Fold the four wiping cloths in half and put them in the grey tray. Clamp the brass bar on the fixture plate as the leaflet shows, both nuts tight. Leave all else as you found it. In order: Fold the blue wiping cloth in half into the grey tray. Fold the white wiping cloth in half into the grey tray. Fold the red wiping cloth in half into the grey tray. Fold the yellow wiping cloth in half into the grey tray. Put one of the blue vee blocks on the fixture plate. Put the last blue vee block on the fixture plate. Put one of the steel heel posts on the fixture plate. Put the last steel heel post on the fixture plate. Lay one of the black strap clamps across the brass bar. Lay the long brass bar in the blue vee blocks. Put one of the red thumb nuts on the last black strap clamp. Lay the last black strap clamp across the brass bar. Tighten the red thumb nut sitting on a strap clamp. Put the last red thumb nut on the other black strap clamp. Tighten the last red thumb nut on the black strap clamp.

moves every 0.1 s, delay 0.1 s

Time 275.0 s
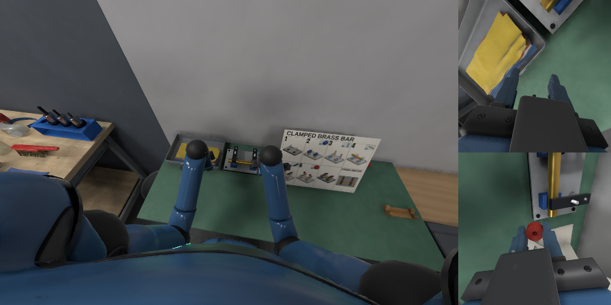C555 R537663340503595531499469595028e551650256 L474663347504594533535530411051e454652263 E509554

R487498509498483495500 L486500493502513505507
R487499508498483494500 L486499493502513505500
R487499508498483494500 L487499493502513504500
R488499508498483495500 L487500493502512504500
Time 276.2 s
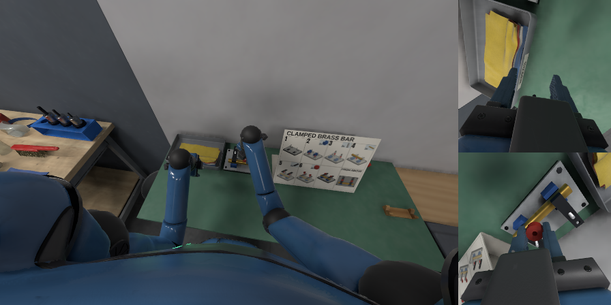C555 R521664355501599517427489567028e543641276 L462664341505593537495537407058e450653253 E509554

R489501516494483498500
R489501516495483498500
R489501515495483499500
R489501514495484499500
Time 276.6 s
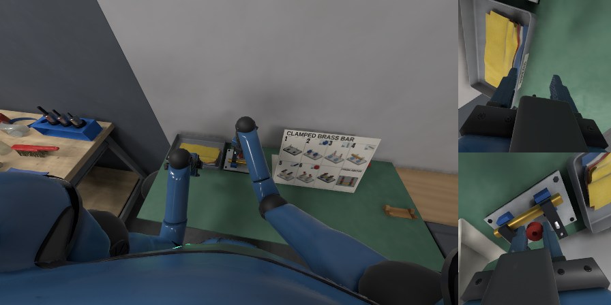C555 R516664362500600508411496545028e539634286 L462663341505593537495537407058e450653253 E509554

R490501514495485499500
R492503513495486499500
R493504511496488499500
R494505508496490500500
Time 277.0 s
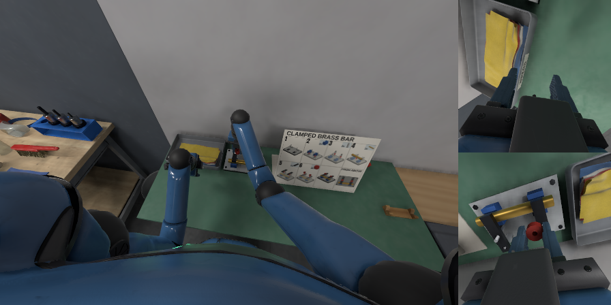C555 R512666368501600500403501524028e536626295 L462663341505593537495537407058e450653253 E509554

R496505507496492501500
R498505505496494501500
R498505504497495500500
R498504503498497500500
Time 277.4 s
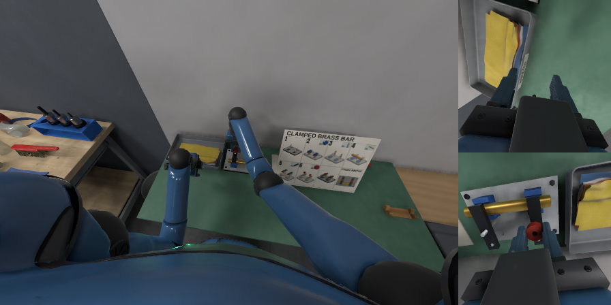C555 R510668371501600493401501511028e534620300 L462663341505593537495537407058e450653253 E509554

R499502502499498500500
hold
hold
hold
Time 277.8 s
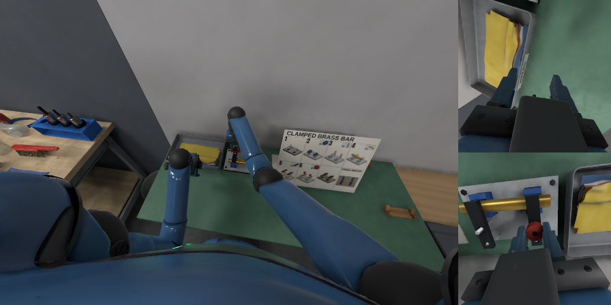C555 R510670372501600491400502507028e534618302 L462663341505593537495537407058e450653253 E509554

R500500499
R500501499
R500502499
R500502500500499500500
R500502500
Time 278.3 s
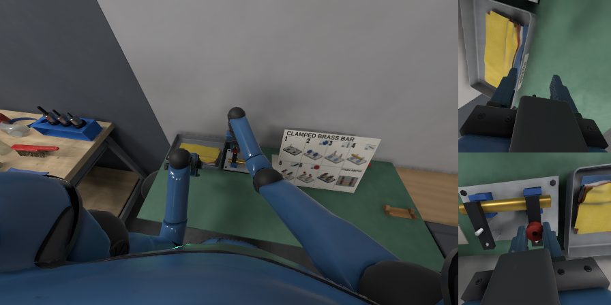C555 R510670372501600491400502507028e534618302 L462663341505593537495537407058e450653253 E509554

R500502500
R500502499
R500503499
R500504499
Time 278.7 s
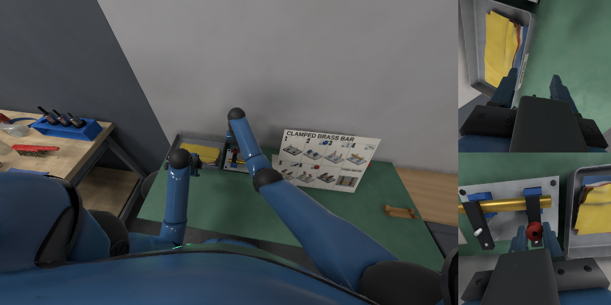C554 R509671372501600492400502506028e534618302 L462663341505593537495537407058e450653253 E509554

hold
hold
R500504499499508500500
R500503500499515500500
R500503500499517500500
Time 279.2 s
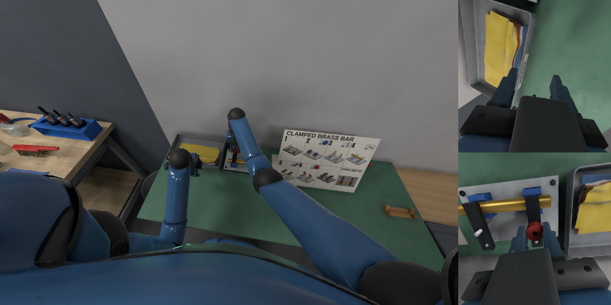C554 R509671373501600491401502511028e534618302 L462663341505593537495537407058e450653253 E509554

R501503499500518500500
R501503499500518500500
R500502499499518500500 L500500500
R500500499499518500500
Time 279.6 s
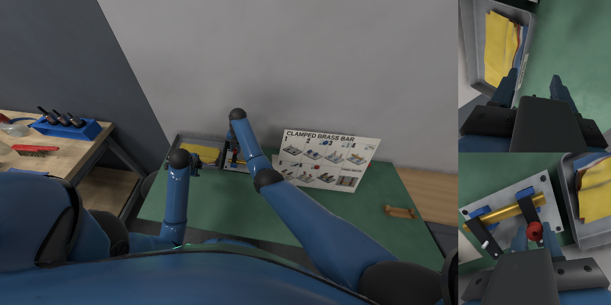C555 R510671372499600492407502536028e535619301 L462663341505593537495537407058e450653253 E509554

R500499499500517500500
R500499499500517500500
R500499499500517500500
R500499499500517500500
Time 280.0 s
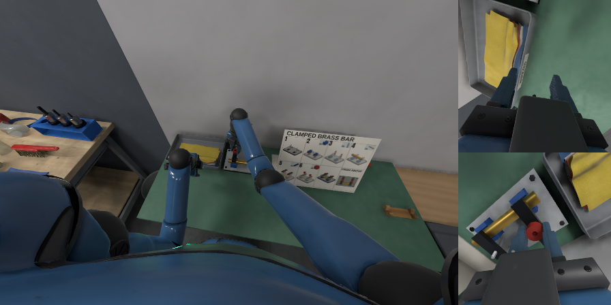C555 R510672372496600492420502560028e535619301 L462663341505593537495537407058e450653253 E509554

R500500499500517500500
R500500499500518500500
R500499499500518500500
R500499499500517500500
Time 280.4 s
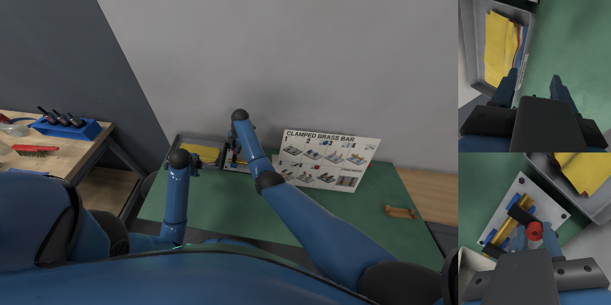C555 R510672372494600493439502579028e536621300 L462663341505593537495537407058e450653253 E509554

R500499499499517500500
R500499499499517500500
R500499499500517500500
R500500499500517500500
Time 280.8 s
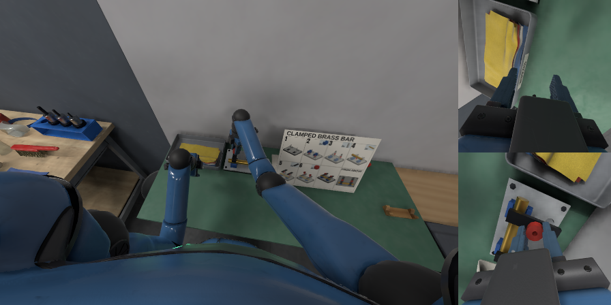C555 R510672372493600494461502592028e537622299 L462664341505593537495537407058e450653253 E509554

R500500499500517500500
R500499499500517500500
R500499499500517500500
R500499499500517500500
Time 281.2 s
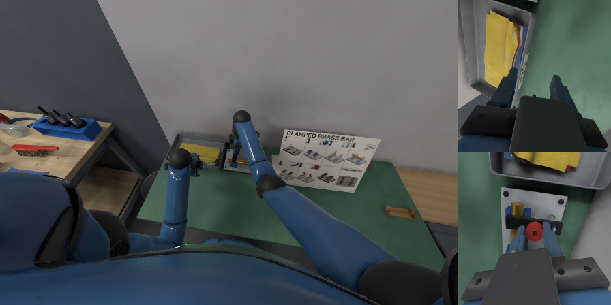C555 R510672372492600497487502599028e537623298 L462663341505593537495537407058e450653253 E509554

R500500499500517500500
R500500499499517500500
R500499499499517500500
R500499499500517500500
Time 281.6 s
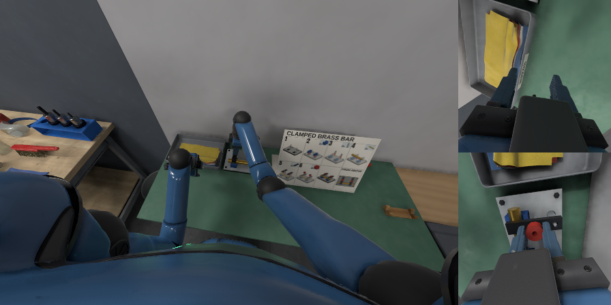C555 R510672372491600499513502599028e537624297 L462663341505593537495537407058e450653253 E509554

R500499499500517500500
R500499499500517500500
R500499499500517500500
R500500500500518500500
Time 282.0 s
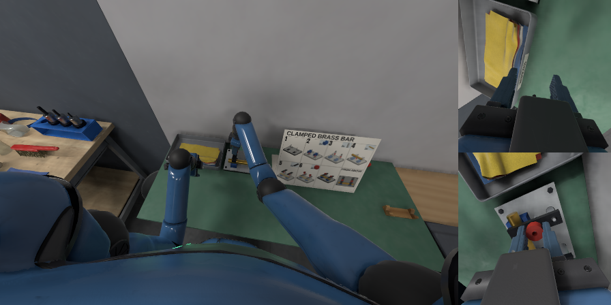C555 R510672372491600502539502592028e538626296 L462663341505593537495537407058e450653253 E509554

R500500500499518500500
R500499499500517501500
R500499499500517500500
R500499499500517500500
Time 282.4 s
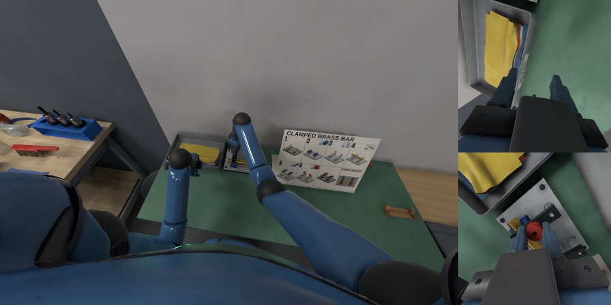C555 R510672372492600504562502578028e538627294 L462663341505593537495537407058e450653253 E509554

R500499499500517500500
R500499499500517500500
R500499499499517500500
R500500499499517500500
